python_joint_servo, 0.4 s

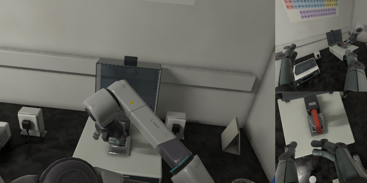R joints -49 48 76 139 -122 105 -35, 274 -549 227, 20 -41 -89, -83 -55 6, 44, tips 0 -75 145, 12 -14 125, -12 -14 125. L joints 35 30 -9 128 -93 61 -120, 439 37 471, 36 -93 -7, -92 -34 -22, 126, tips 0 75 145, 12 -74 147, -12 -74 147. Torso joints 263. Camera -231 -146 813, 62 -60 -51, -65 -75 8
right.servo_j([-0.847, 0.840, 1.329, 2.427, -2.136, 1.837, -0.610])
right.gripper.move(0.044)
right.move_thumb(0.000, -0.075, 0.145)
right.move_index(0.012, -0.014, 0.125)
right.move_middle(-0.012, -0.014, 0.125)
left.servo_j([0.616, 0.529, -0.154, 2.241, -1.628, 1.057, -2.099])
left.gripper.move(0.126)
left.move_thumb(0.000, 0.075, 0.145)
left.move_index(0.012, -0.074, 0.147)
left.move_middle(-0.012, -0.074, 0.147)
torso.move(0.263)

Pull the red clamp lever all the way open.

right.servo_j([-0.872, 0.831, 1.285, 2.410, -2.161, 1.847, -0.579])
right.move_thumb(0.000, -0.075, 0.146)
